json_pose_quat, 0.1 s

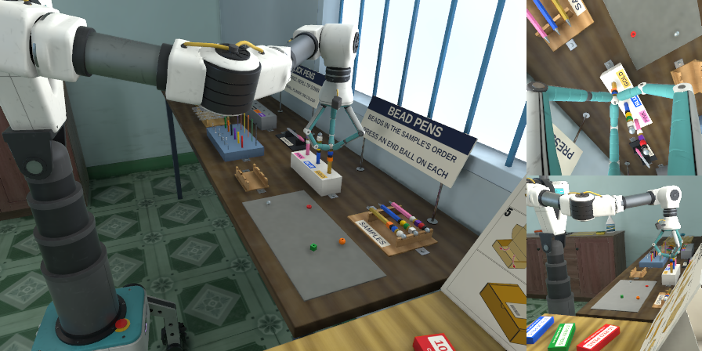R 704 -42 95, 0 0 -100, -62 78 0, 9, tips 0 -10 166, 10 6 167, -10 6 167. Base. Camera 332 -883 506, 19 87 -46, 98 -22 0
{"arm": {"position": [0.704, -0.042, 0.095], "rotation": [0.001, -0.329, 0.944, 0.000], "gripper": 0.009, "thumb": [0.000, -0.010, 0.166], "index": [0.010, 0.006, 0.167], "middle": [-0.010, 0.006, 0.167]}, "base": [0.000, 0.000, 0.000]}

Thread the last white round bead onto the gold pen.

{"arm": {"gripper": 0.000, "thumb": [0.000, -0.008, 0.165], "index": [0.007, 0.005, 0.165], "middle": [-0.007, 0.005, 0.166]}}
